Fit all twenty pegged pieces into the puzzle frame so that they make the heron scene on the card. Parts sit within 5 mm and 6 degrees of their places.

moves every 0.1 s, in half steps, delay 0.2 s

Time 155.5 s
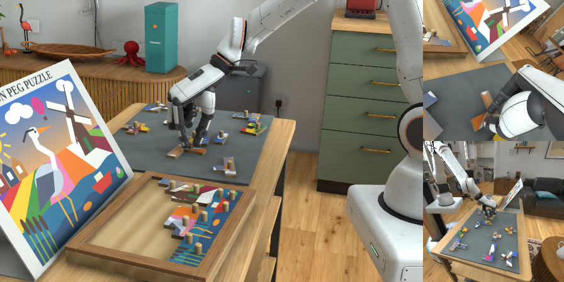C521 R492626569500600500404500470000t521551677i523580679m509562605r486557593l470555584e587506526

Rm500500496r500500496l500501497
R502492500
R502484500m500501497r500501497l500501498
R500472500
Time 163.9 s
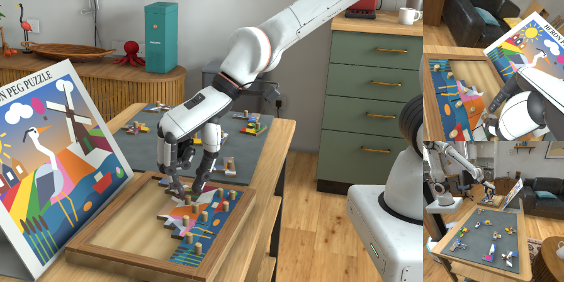C521 R493617488500600500407500464004t522548677i522585679m509562604r486557593l469555584e610499502

R489498614
R488500624500498498500
R489502623
R489506623502498500500
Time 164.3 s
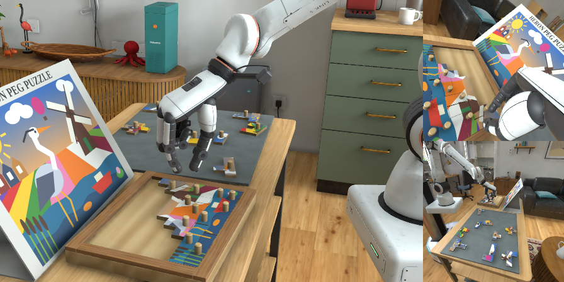C521 R491615507499600500407499463004t522549677i522585679m509562605r486557594l469555584e608499504

R488510624
R489512623
R487510622502498498500
R488506624
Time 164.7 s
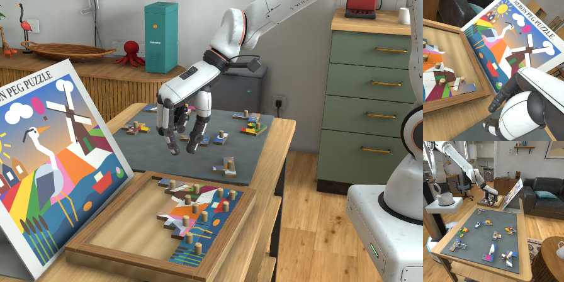C521 R489616534499600499408499461004t522549677i522585679m509562605r486557594l469555584e597501511

R489504621
R489502621502500500500
R489500623502498500500
R489500621
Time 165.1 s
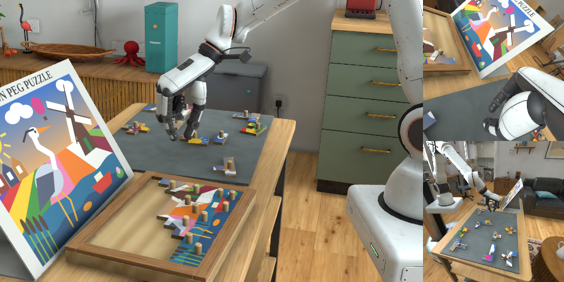C521 R485618564500600499408499460004t522549677i522585679m509562605r486557594l469555584e587506523

R489500623
R487502620502498500500
R488500618
R489500610
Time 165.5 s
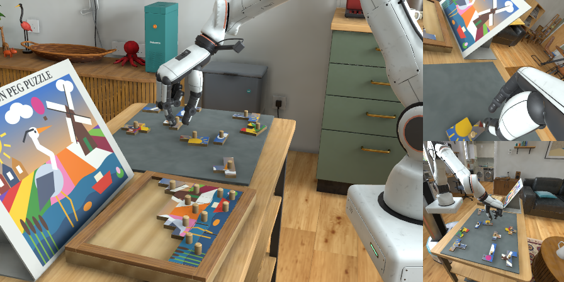C521 R483618590500600499409499459004t522549677i522585679m509562605r486557594l469555584e579515538

R492500597504500501500
R495502569
R495504540
R498506520502500500500
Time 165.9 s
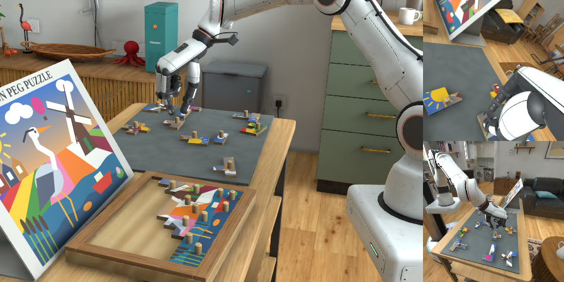C521 R480619613500600499410500457004t522549677i522585679m509562605r486557594l469555584e572529553

R501506506
R500504498
hold
hold
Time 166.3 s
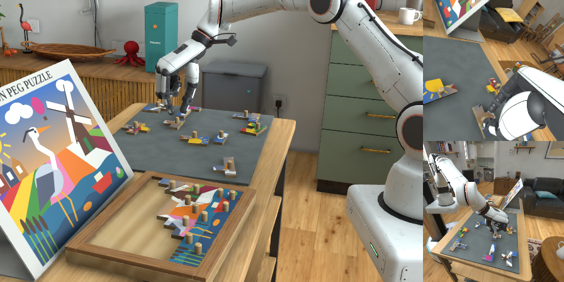C521 R480620617500600499410500457004t522549677i522585679m509562605r486557594l469555584e571534558

R502498498
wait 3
R503496497
hold
hold
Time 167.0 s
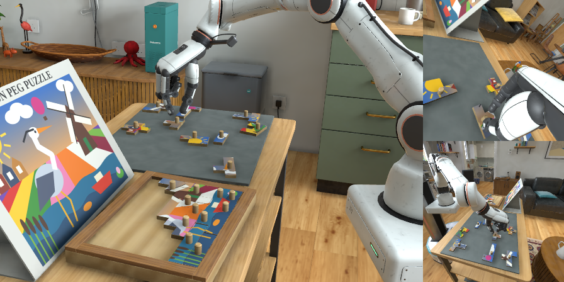C521 R480621617500600500410500457004t522549677i522585679m509562605r486557594l469555584e571534557

hold
R500504498
R500508500
R500518500
R500524500
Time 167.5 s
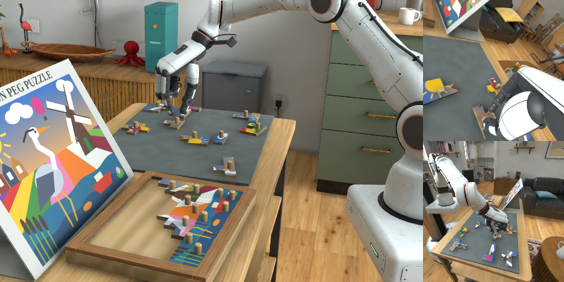C521 R480621617500600500410500457004t522549677i522585679m509562605r486557594l469555584e571533557

R500520498
R503510497
hold
hold
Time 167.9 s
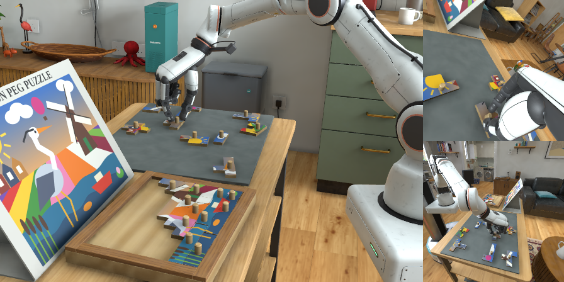C521 R480626617500600500410500457004t522549677i522585679m509562605r486557594l469555584e570535558

hold
R500498500
hold
hold
Rt500504500i501496500
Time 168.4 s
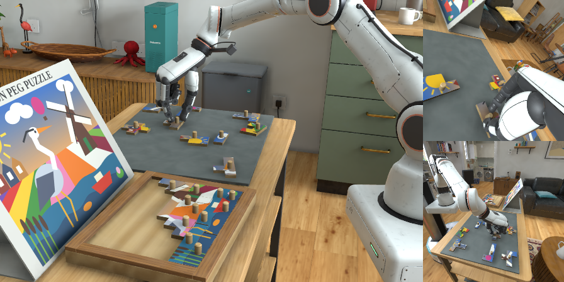C521 R480626617500600500410500457004t522549677i522585679m509562605r486557594l469555584e570535558

Rt500506500i501493500
hold
Rt500502499i500497499
Rt500505498i500494498m500500498r500500498l501501498
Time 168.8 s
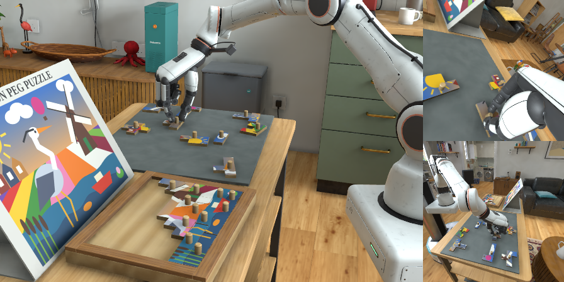C521 R480626617500600500410500457000t522551677i523582679m509562605r486557594l469555584e570535558

Rm500499495r500500496l501501496
Rt500507498i501494498r500500496
Rm500500495r500500496l501501496
R502496498m500500496r500501496l500501497
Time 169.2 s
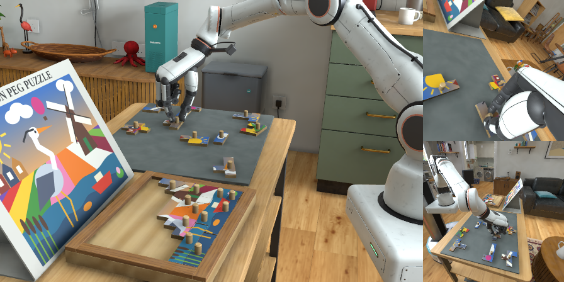C521 R480626617500600500410500457000t521551677i523581679m509562603r486557592l470556582e570535558

R502490498
R502480498t501506499m500501497r500501497l500500498
R500468498
R501462496
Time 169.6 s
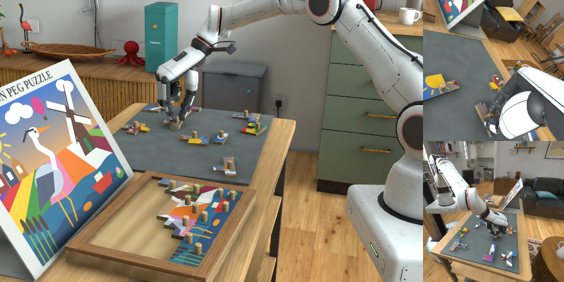C521 R480626617500600500410500457000t521552677i523581679m509561598r486558587l469557578e570535558

R503470497
R502482498
hold
hold
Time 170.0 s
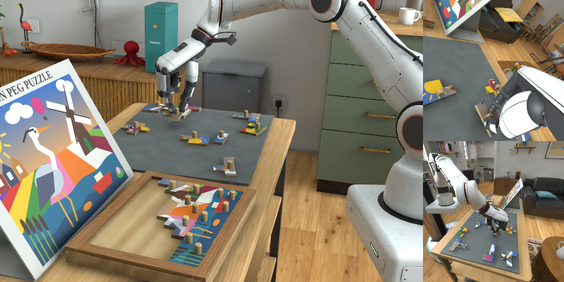C521 R480619617500600500409500457000t521552677i523581679m509563596r486558585l469557577e571533557

hold
R502496498
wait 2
R498492481500506500500
R496486462500512500500
R491484439500518500500
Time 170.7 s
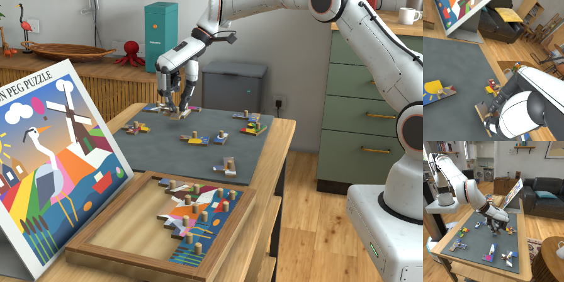C521 R480619617500600500410500457000t521552677i523581679m509563596r486558585l469557577e571533557

R489490420500526500500
R487494396502532500500
R486494382502536500500
R487496376502538500500
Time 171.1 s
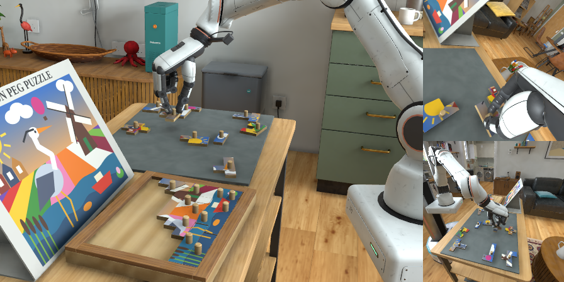C521 R478617605500600499405500470000t521552677i523581679m509563596r486558585l469557577e574523547

R489498375500540500500
R493496386500536500500t503506498r500501500
R493496394500532502500
R495496405500528502500
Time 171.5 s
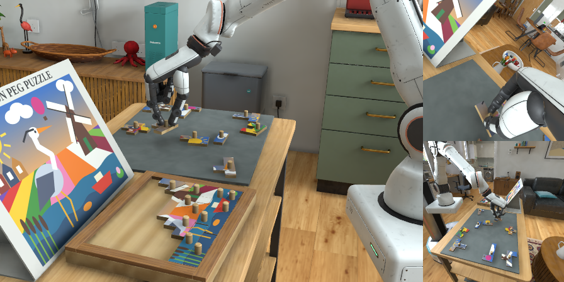C521 R475617580501600500400501499000t521552677i523581679m509563596r486558585l469557577e582509527

R496494419500526500500
R497490430500524498500
R499488434500520498500
R498488436500520500500t500506499
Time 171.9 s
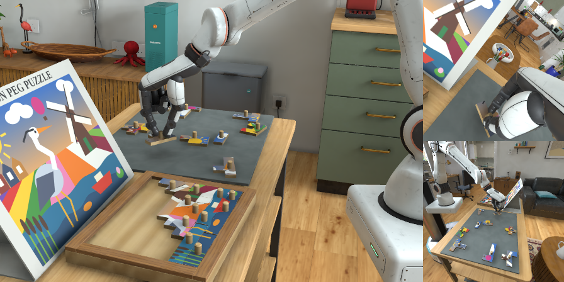C521 R473616559500600500402500522000t522552677i523581679m509563596r486559585l469557577e589504515

R500488436498520500500
R500488436498520500500
R500488434500522500500
R499490430500524500500
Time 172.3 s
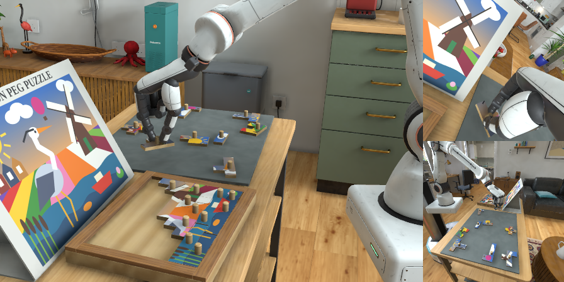C521 R473614547500600500406500535000t522552677i523581679m509563596r486559585l469557577e593502509

R502492420500526498500
R503494404500530498500
R504496390500536500500
R504500382498538500500
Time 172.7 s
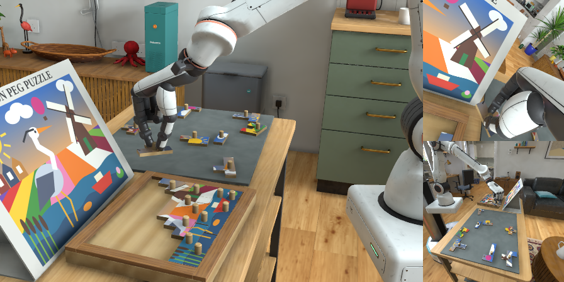C521 R473612530500600500415500552000t522552677i523581679m509563596r486559585l469557577e596501504

R507502379498538498500
R509502377498540498500
R512500376498540498500
R513502378497538495500
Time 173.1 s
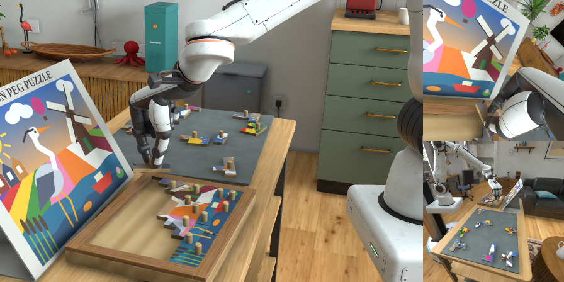C521 R473611505499600501432499574000t522552677i523581679m509563596r486559585l469557577e592501498

R514504382497536495500
R513506396497532495500
R514510413497528497500
R512516439497520497500
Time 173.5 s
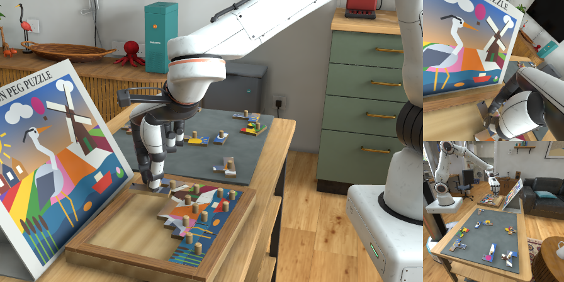C521 R475611482498600501454498589000t522552677i523581679m509563596r486559585l469557577e583506488

R509522461497512497500
R504526482497506497500
R503524497
R502516502
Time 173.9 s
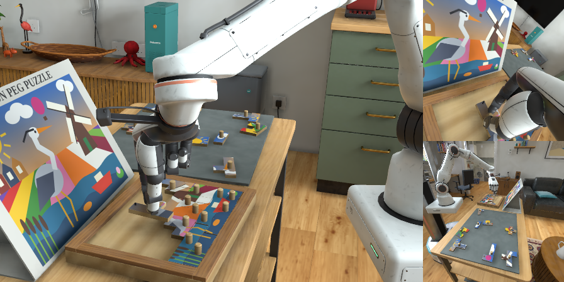C521 R478613465499600502471498596000t522552677i523581679m509563596r486559585l469557577e576510480

R502508502
hold
hold
hold
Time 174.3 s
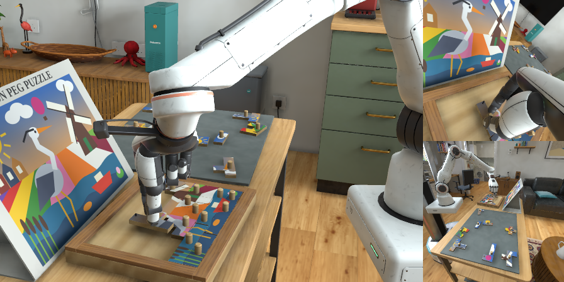C521 R478618464500600501473499596000t522552677i523581679m509563596r486559585l469557577e574512479

hold
hold
R503498505
R503498507
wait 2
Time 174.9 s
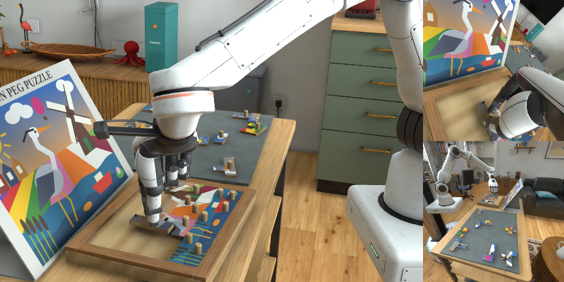C521 R478618464500600500473500596000t522552677i523581679m509563596r486559585l469557577e574511479

hold
R502498500500494500500
R502500502500488500500
R503502503500490500500
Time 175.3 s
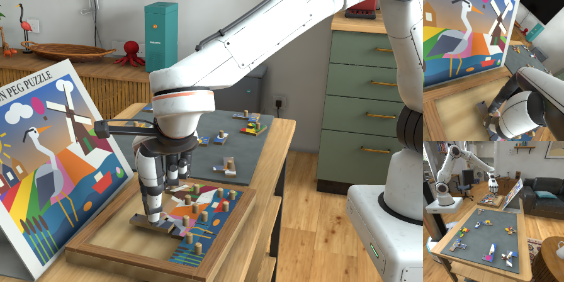C521 R478618464500600500472500596000t522552677i523581679m509563596r486559585l469557577e575511480

R503504503
R502504502
R502506502
R503506503
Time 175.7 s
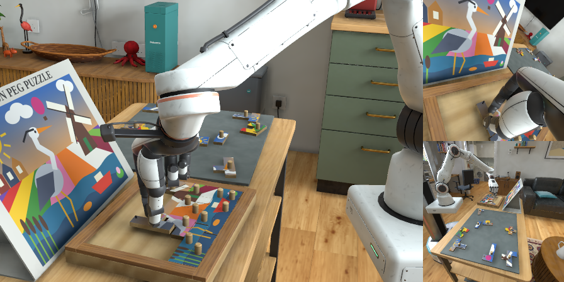C521 R478619464500600500467500594000t522552677i523581679m509563596r486559585l469557577e576511480

R507504504
R507502504
R506502501
hold
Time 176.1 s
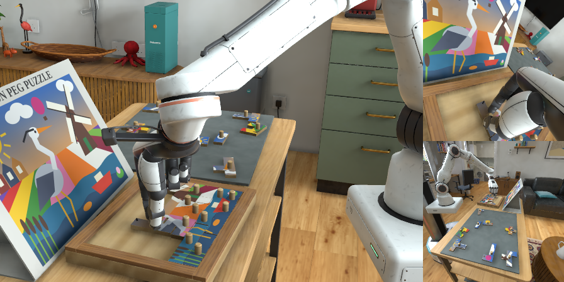C521 R479621465500600500467500594000t522552677i523581679m509563596r486559585l469557577e576511480

R502500502
hold
hold
Rt500506498i500496499
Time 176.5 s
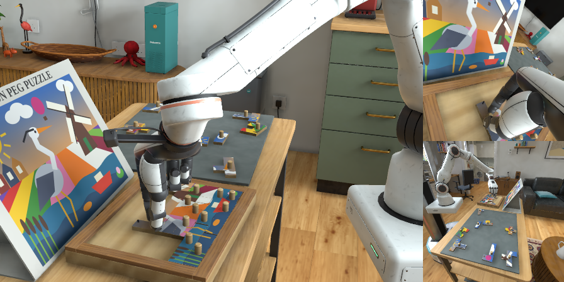C521 R479621465500600500467500594000t522552677i523581679m509563596r486559585l469557577e576511480

Rt500502499i500498499
Rt500499500i500501500
hold
Rt500498500i500502500
Rt500497500i500502500
Rt500496500i499504500
Ri499503500m500500502r500500501l500500501
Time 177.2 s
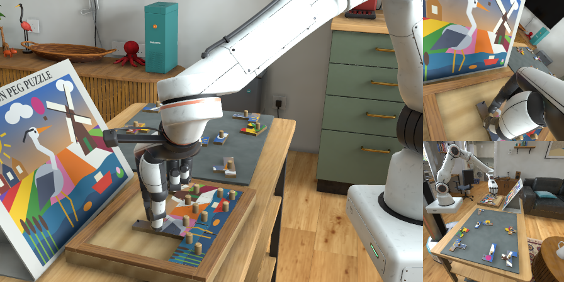C521 R479621465500600500467500594001t521550677i523582679m509563596r486559585l469557577e576511480

Rt500499500m500500503r500500503l501499503
Rt500501500i500500499r500501504l501499506
Ri500499500m500500503r499501504
Rt500502499m500500503r500500503
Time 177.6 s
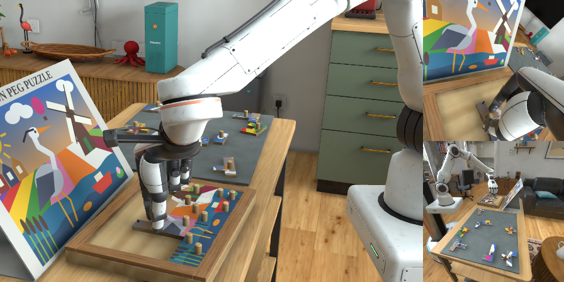C521 R479621465500600500467500594006t521547677i522585679m509563598r486559586l469557578e576511480

Rm499500503r500499502l500500502
Rm499500503r500499502
Rm500500503r500499502
R502492500
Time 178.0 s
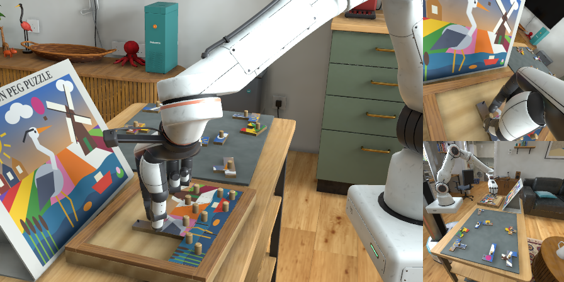C521 R479621465500600500467500594004t521549676i522584679m509563602r486559591l470556584e576511480

R502482502m500499502r500499502
R502472509
R504464517
R508470545500502500500
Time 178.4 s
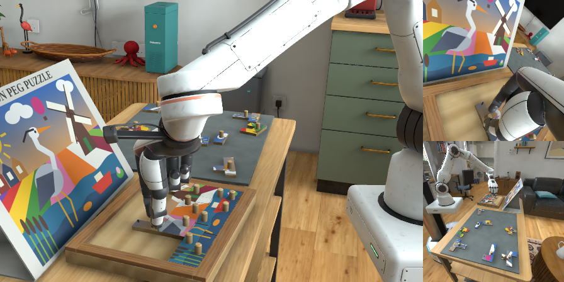C521 R479619465500600500467500594003t521549676i522584679m509562605r486558593l470556584e576510480

R511486576
R512494601500504500500
R513496614
R514498618500504500500
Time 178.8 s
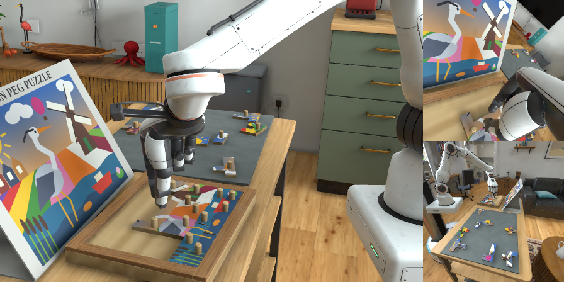C521 R480615476500600500468500595003t521549676i522584679m509562605r486557594l470556584e580507485

R516498619502506500500
R517498617502506500500
R515498616502504500500
R514498618504504501500
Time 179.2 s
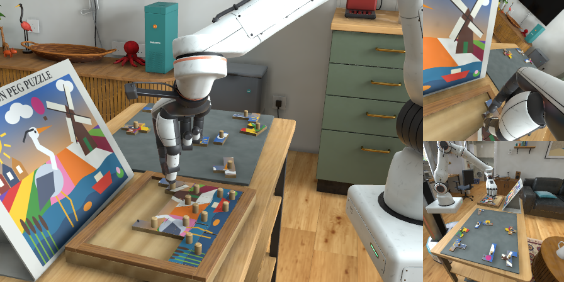C521 R483615502501600499471501596003t521549676i522584679m509562605r486557594l470556584e587503494

R514498618504506501500
R516504620
R516512620502504500500
R516512619504506501500
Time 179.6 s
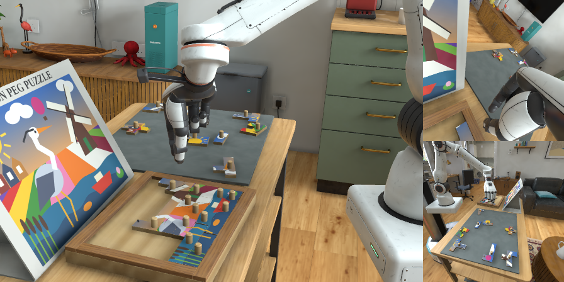C521 R486615523501600499474501596003t521549676i522584679m509562605r486557594l470556584e591502500

R514510618504506501500
R515506616503504503500
R514502618503504503500
R516500619504506501500
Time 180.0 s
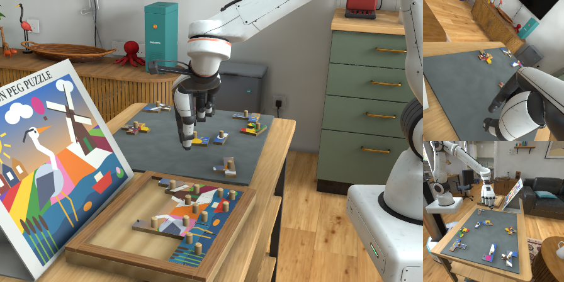C521 R489617552501600499477501597003t521549676i522584679m509562605r486557594l470556584e591502505

R513500614504506501500
R513500604
R511500587504504501500
R507502559
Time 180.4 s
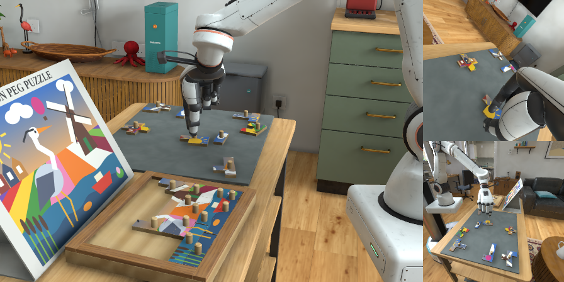C521 R492618574500600499480501598003t521549676i522584679m509562605r486557594l470556584e588503512

R504506536
R502508517
R501506504
hold
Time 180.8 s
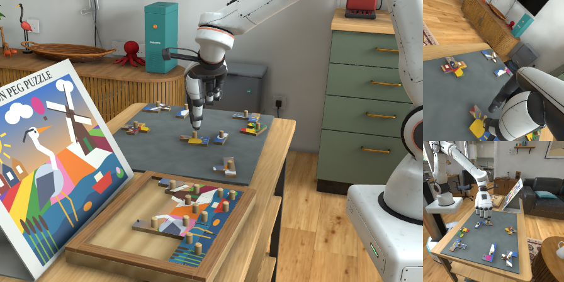C521 R494619589500600499481501598003t521549676i522584679m509562605r486557594l470556584e586505516

R500500498
hold
hold
hold
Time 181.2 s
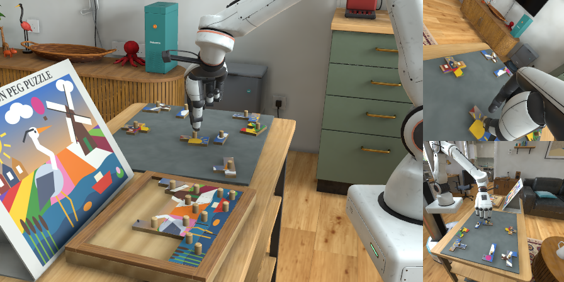C521 R494620589500600500481500598003t521549676i522584679m509562605r486557594l470556584e586505517

hold
hold
R500500498
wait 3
R502502498500502500500
R502508498
R500518500
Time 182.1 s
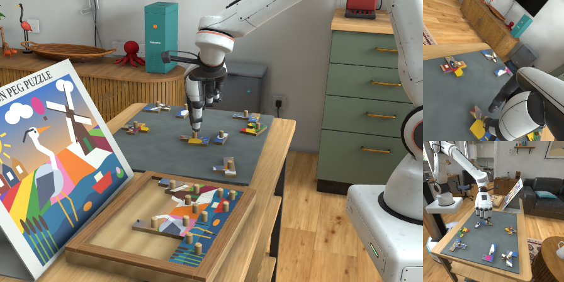C521 R493620589500600500481500598003t521549676i522584679m509562605r486557594l470556584e585505517

R500526500
R502522500
R502510498
R502504498
